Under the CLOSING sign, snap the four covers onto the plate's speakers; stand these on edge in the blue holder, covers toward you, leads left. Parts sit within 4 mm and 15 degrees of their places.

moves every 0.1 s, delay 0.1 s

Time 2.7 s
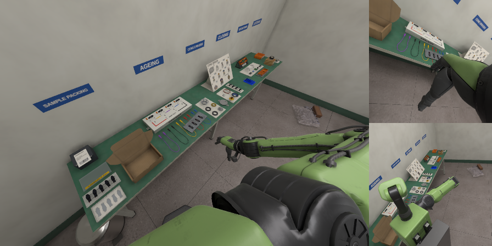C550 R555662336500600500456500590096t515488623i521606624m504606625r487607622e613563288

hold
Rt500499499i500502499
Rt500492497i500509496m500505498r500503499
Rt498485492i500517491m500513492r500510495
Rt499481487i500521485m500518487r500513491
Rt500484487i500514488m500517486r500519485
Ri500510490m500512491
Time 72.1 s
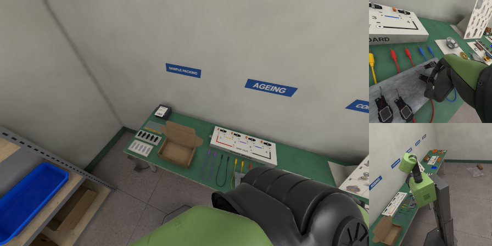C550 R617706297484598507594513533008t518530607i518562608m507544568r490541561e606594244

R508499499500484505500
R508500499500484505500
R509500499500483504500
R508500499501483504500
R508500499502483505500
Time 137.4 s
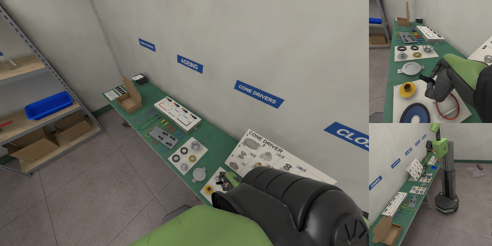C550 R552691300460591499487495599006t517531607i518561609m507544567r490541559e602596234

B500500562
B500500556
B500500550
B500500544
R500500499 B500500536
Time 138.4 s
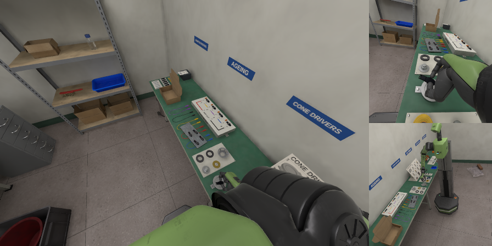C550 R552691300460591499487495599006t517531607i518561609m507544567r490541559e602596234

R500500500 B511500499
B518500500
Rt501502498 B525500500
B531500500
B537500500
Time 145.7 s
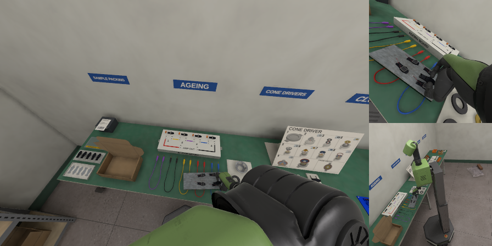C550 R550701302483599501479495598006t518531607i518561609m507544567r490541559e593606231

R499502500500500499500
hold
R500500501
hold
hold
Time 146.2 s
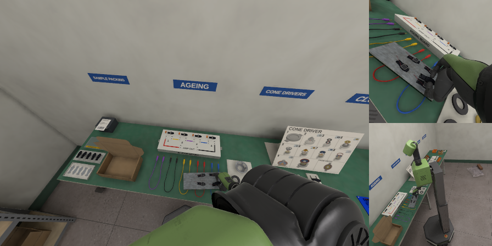C550 R551702302485599501478496598006t518531607i518561609m507544567r490541559e592607230

hold
R500509498501500500500
R500518496
R500518499501500498500
R500511503
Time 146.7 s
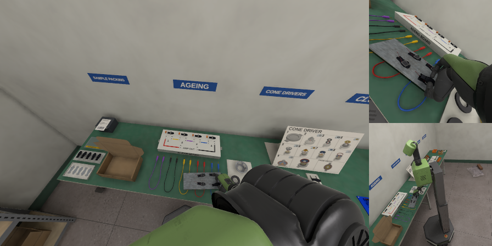C550 R551707301486599502479495598006t518531607i518561609m507544567r490541559e589610230

R500504503500500499500
R500500501
hold
hold
hold
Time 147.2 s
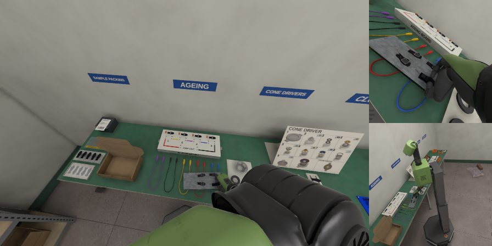C550 R551708302487599502478495598006t518531606i518561608m507544567r490541559e587612230

hold
hold
hold
hold
hold
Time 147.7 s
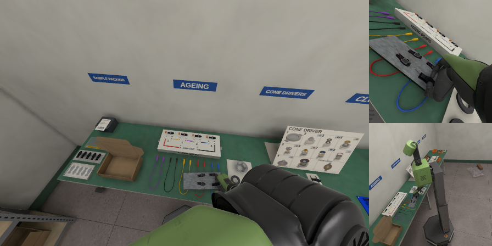C550 R551708302487599502478495597006t518531607i518561608m507544567r490541559e587612230

hold
hold
Rt498502499i500497499
Rt499501500i500499500
Rt500499500i500501500
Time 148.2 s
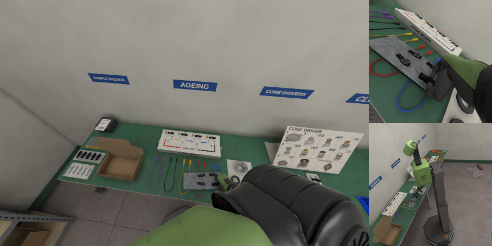C550 R551708302487599502478495597006t518531607i518561609m507544567r490541559e587612230

Rt501497500i500502499
Rt501496500i500504499
Rt500494500i499507500m500500502r500500502
Rt499496500i499506500m500500505r500499504
Rm500500505r500499505
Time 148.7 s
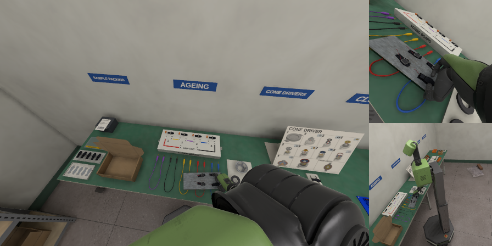C550 R551708302487599503478495597015t518526607i517567608m507544568r490541560e587612230

Rt499500500m500500504
Rm500500503r500500503
hold
hold
R500497500
R499487500500500502500
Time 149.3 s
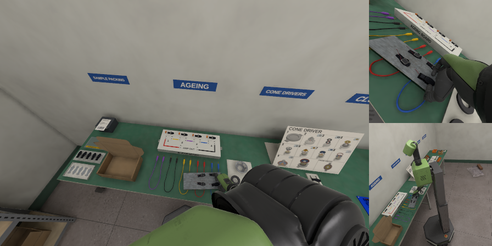C550 R551708302487599502478495598016t517525607i517569608m507543574r490540566e587612230

R496477501500500504500
R483475507500500502500
R469478513500500498500
R465483513500500497500
R470488511500500497500
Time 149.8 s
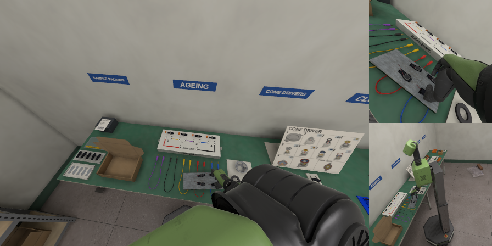C550 R541697306486599502478495598016t517525607i517569608m507543574r490540566e588610230

R484494506
hold
hold
hold
hold
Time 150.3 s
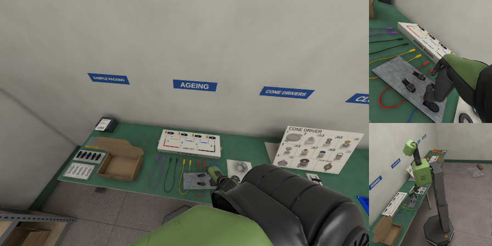C550 R536695308488599502478495597016t517525607i517569608m507544574r490540566e583614229

R499499500t500500501i500501502m499500501
Rt501494509i500508511m499501512
Rt501481516i501522517m498514535
Rt500470515i504530513m499537546
Rt498471507i506522505m501557535
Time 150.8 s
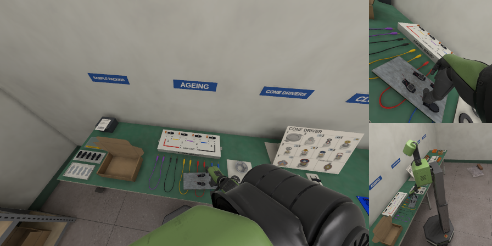C550 R536695308488599502478495598041t518512620i517587624m505550601r490540566e583614229

Rt498483500i506509500m502546515
Rt498493498i503505498m502527501
Rt499497499
hold
Rm500501500
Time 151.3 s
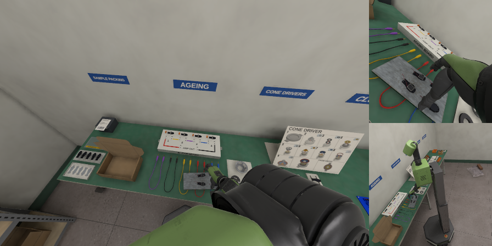C550 R536695308488599502478495597096t515488623i523602626m507606625r490540566e583614229

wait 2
R491500503500497496500t500505501i501498500m500494500
R481500507500493491500t500512502i501491500m500488501
R472500510499490489500t500514501m500488500
R469500511499488488500t500513500i500495498m500488500
R472499510499489491500t500510500i500493499m500488500
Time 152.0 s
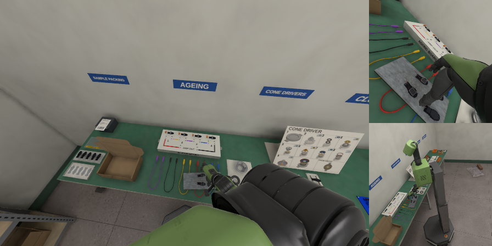C550 R529695311498600501470498595081t515499625i524593626m507595626r490540566e574620229

R478499508499492494500t500512500i500489500m500488500
R488500504499495497500t500513500i500488500m500488500
Rt500511500i500488500m500488500
R499500499t500509500i500488500m500488500
Rt500509500i500488500m500488500
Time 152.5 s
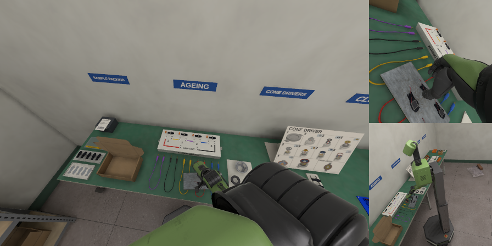C550 R521695314509600500457503590045t515517625i524578625m507576626r490540566e563626232

Rt500510500i500487500m500489500
Rt500510500i500494500m500494500
Rt500504500i500495500m500497500 B500500497
Rt500502500i500499500 B500500487
Rt500505498i499495499m500496498r500500499 B500500472
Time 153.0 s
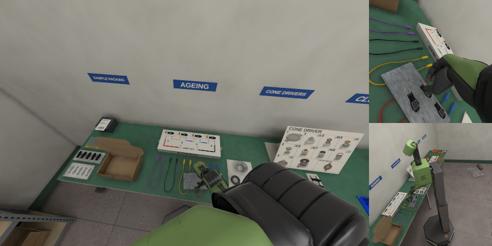C550 R520695314509600500458503590018t515530625i524563626m507562626r490540566e563626231

R501500500t500502500i500499500m500499500r499500500 B500500455
B500500443
B500500434
R501500499 B500500431
Rr501500500 B500500431
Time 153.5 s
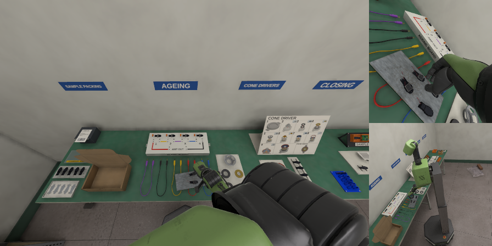C550 R521695314509600500458503591014t515532625i524561626m507561626r489540566e563625232

B500500436
B500500445
B500500457
B500500473
R499500501 B500500489
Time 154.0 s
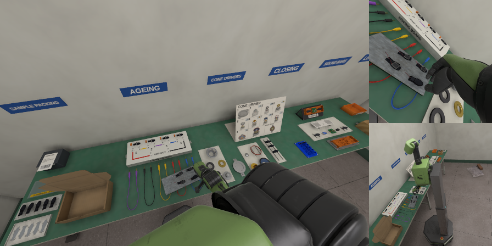C550 R521695314508600501458503591014t515532625i524561626m507561626r490540566e563625231

hold
R499500501
hold
hold
hold
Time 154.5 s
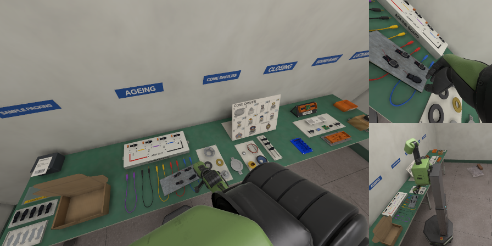C550 R521695314509600500458503590014t515532625i524561626m507561626r490540566e563625232

hold
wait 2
R494506498500500501500t500506500i500494500m500494500
R487513496501500503500
R484516496501500504500t500506500i500493500m500494500
R485515496501499503500t500506500i500493500m500494500
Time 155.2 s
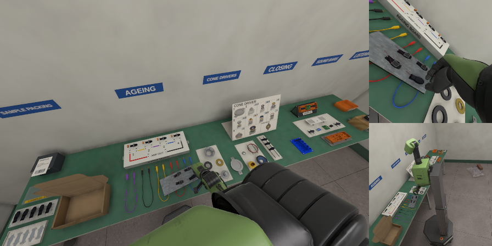C550 R518698313506600501457502590006t515536625i524557626m507557626r490540566e560626231

R491512497t500506500
R497511499t500506498i499496498m499496498
R500513500t500508497i498496498m499495498r500500498
R500515500r500500497
R502515498
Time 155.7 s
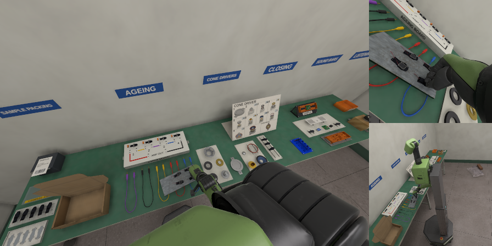C550 R513704313503600503457499590000t514541625i523549624m506550625r490540565e556628231

R503512498t502514495i500496499m500496498r500500497
R504504499t502517494i499495498m500495497r500500497
R504496500i499496499r500500497
R503494500t502513496i499497499m499497498r500500497
Rt501511496i499497498m499497498
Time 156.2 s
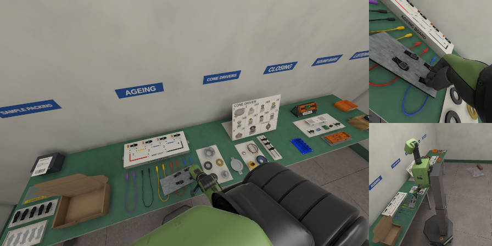C550 R514704312504600501457500590000t515542624i524548625m507549624r490540560e556628230

Rt501510496i499497498r500501498
Rt501512496i498496498m500496498
Rt502514495i498494498m500494497r499501499
R501500501i498494498m500495497
R504497503500500499500t501506497i499499499m500500499r500500501
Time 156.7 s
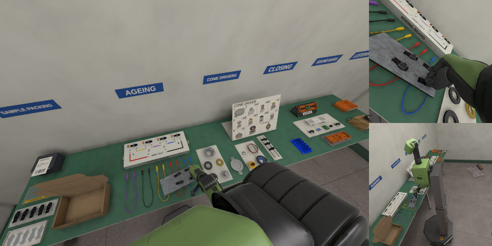C550 R514703312504600502457500590000t515543624i524550625m506549625r490541558e556627230

R506494506501499498500t501493499i501511501m500510500r500499505
R507493507501499498500t500484500i502517502m500516501r501498507
R507494507501499498500t500483500i501512500m500515501r500499506
R505496505t499489501i499507499r500500504
R503498503i499503499
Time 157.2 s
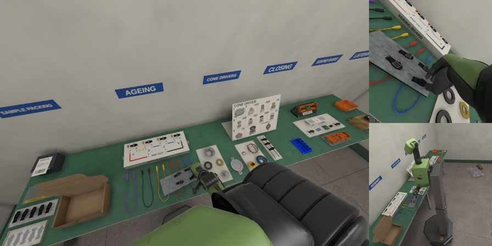C550 R517700315507600503456500590018t515531624i525564626m506564625r490540564e559627232

hold
R500500500
hold
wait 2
R495503498497501500500
R490507496495501500500
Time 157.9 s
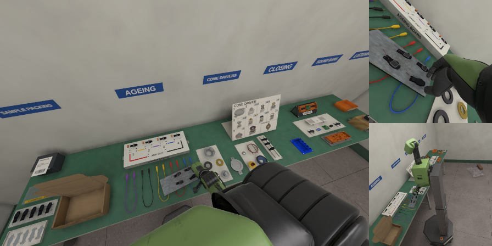C550 R518700315507600503456500590026t515526624i524567625m506567625r490540566e560627232

R489511496495501500500
R491513496496501500500
R496508495499501502500
R500503494503500503500
R503502493505500503500
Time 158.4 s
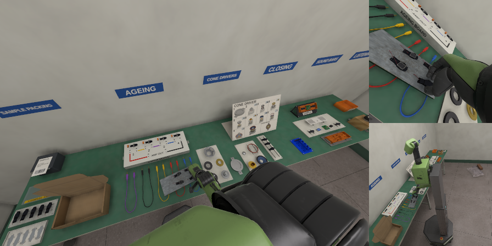C550 R514704313506600497458506590026t515526624i524567625m506567625r490540566e555629233

R503501493506500504500
R503502492506500504500
R502502493506500504500
R502501494505500503500m500499500
R503501495505500503500
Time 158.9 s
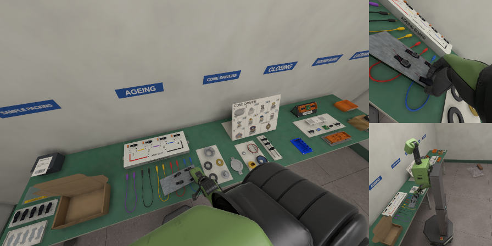C550 R515705310499600507457493590026t515526624i524567625m506567625r490540566e558626228

R503501495506500504500
R502501495506500504500
R502501494505500503500
R503502494505500503500
R503501494504500503500
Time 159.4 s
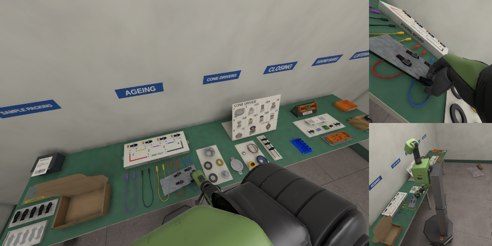C550 R516706308493598517458482589026t515526624i524567625m506567625r490540566e560624224

R503501493503500503500
R503500495506500505500
R502499498510500507500
R502499501507500505500
R501500503
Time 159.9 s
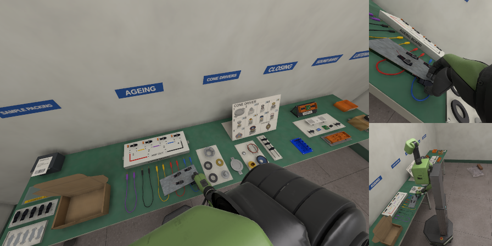C550 R517706305484595528460468586025t515526624i524567625m506567625r490540566e562622222

R499499506
R498500507
R497500506
R498500503
R499500501
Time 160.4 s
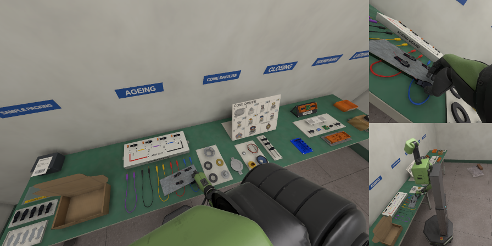C550 R516706308483594530461466585025t515526624i524567625m506567625r490540566e562623223

hold
R501500498
R502500496
hold
hold
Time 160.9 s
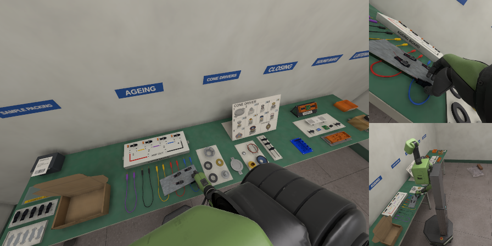C550 R517706307483594530461466585025t515526624i524567625m506567625r490540566e562623223

hold
hold
hold
hold
R500500498t500503500i500498500m500498500
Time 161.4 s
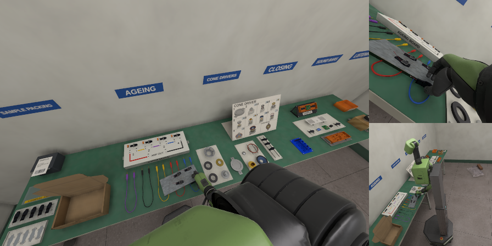C550 R517706307483594530461466585025t515526624i524567625m506567625r490540566e562623223

R499500497t500506500i500495500m500495500
R499501497
Rt500505500i500495500m500495500
R501501499t500505500i500495500m500495500
Rt500505500i500495500m500495500
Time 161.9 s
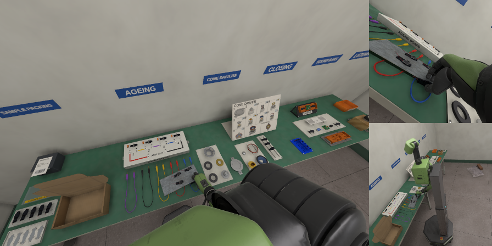C550 R517706306483594530461466585014t515532624i524562625m506561625r490540566e562623223

Rt500505500i500495500m500495500
Rt500505500i500495500m500495500
Rt500500499i500494500m500497500
R500501499t500504498i499498499m500499499
Rt501508497i499498498m500498498r500500498
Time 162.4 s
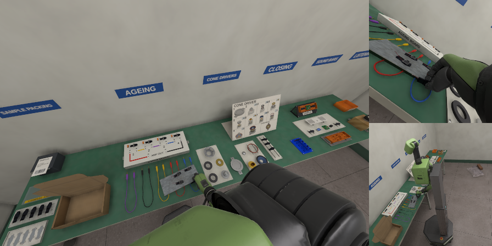C550 R517706306483594530461466585005t515536625i525555626m506556626r490540566e562623223

R500500499t501509498i499500499r500500497
R501495499499500500500i499498499m500497499r500500497
R501488500498500500500t501506499r500500497
R502480502498500499500r500500497
R504475504497500499500
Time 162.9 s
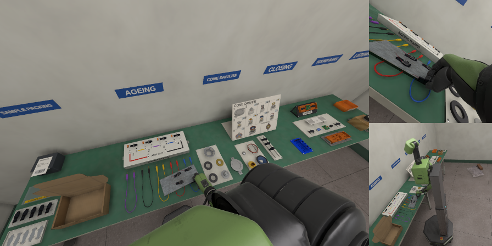C550 R517704306483594528461467586003t515538624i524556625m507556625r490540562e563622221

R512472512495500498500r500501498
R521473520494500496500
R529480528495500494500r500501499
R532488531496500492500
R528493528498500492500t500506498
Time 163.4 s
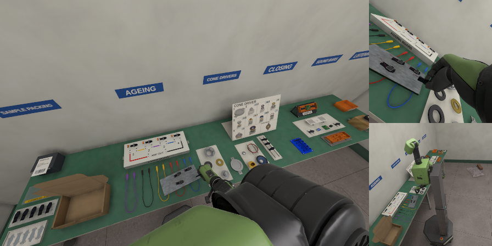C550 R526691313489597520459477588003t515538625i524556625m507555625r490541559e577617227

R520495521499500493500
R511497512
R503499506500500498500
hold
hold
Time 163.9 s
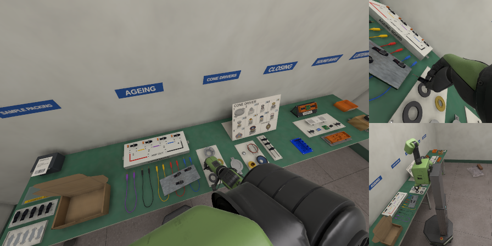C550 R536688322499598518457483589003t515538625i524555625m507555625r490542559e586615237

hold
R500500500
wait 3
B500500501
B500500506
B500500514
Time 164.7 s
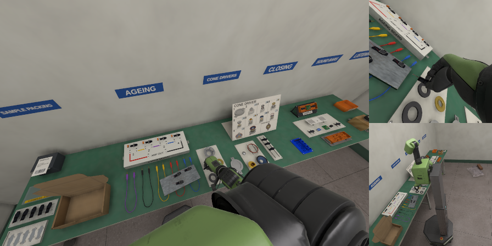C550 R536688323499598518457483589003t515538625i524555625m507555625r490542559e586615237

B500500523
R499500500 B500500530
B500500537
B500500543
B500500549
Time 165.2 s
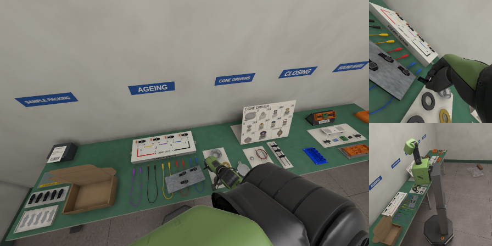C550 R536688322499598518457483589003t515538625i524555625m507555625r490542559e586615236

R499500500 B500500555
B500500561
B500500566
B500500570
B500500573
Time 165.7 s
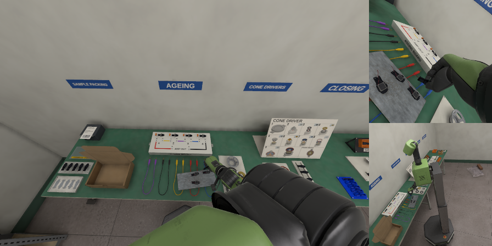C550 R536688322499598518457483589003t515538625i524555625m507555625r490542559e586615235

B500500577
B500500581
B500500582
R499500500 B500500584
B500500585
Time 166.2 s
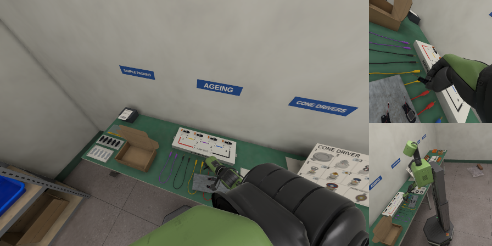C550 R536688322499598518457483589003t515538625i524555625m507555625r490542559e586615235

B500500585
B500500584
B500500582
B500500580
B500500577
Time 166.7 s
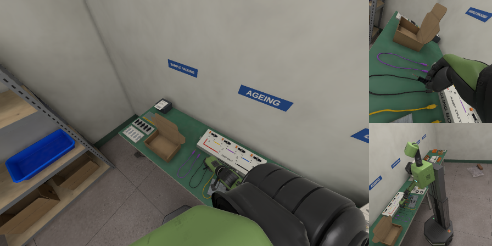C550 R535688322499598518457483589003t515538625i524555625m507555625r490542559e586615235

B500500574
B500500571
B500500566
B500500562
B500500556
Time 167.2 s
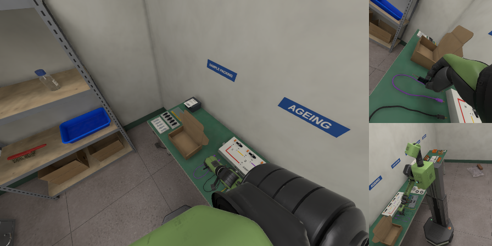C550 R536688322499598518457483589003t515538625i524555625m507555625r490542559e586615235

B500500549
B500500543
R501499500 B500500536
B500500530
B500500522
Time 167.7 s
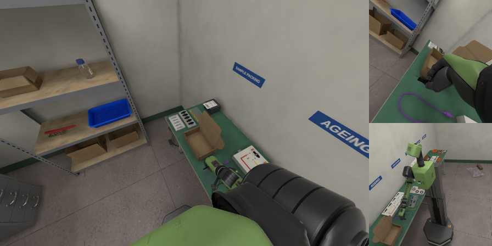C550 R536688322499598518457483589003t515538625i524555625m507555625r490542559e586615236

B500500515
R501500500 B500500507
B498500502
Rt500506498 B494500500
B487500500
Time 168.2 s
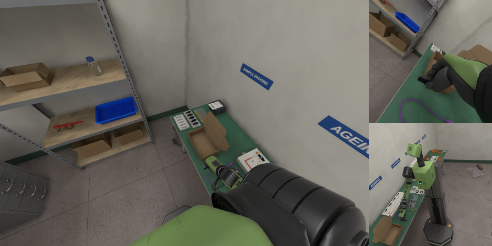C550 R536688322499598518457484589003t515538625i524555625m507555625r490542559e586615237

B480500499
B473500499
B467500500
R500500499 B461500500
B456500500
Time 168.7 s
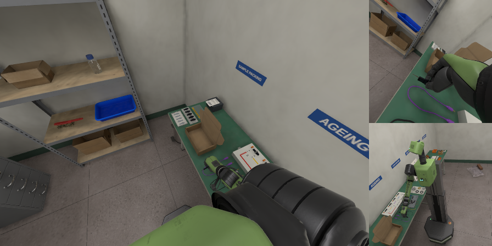C550 R536688322499598518457484589003t515538624i524555625m507555625r490542559e585615239

B451500500
B446500500
B441500499
B438500499
B434500499
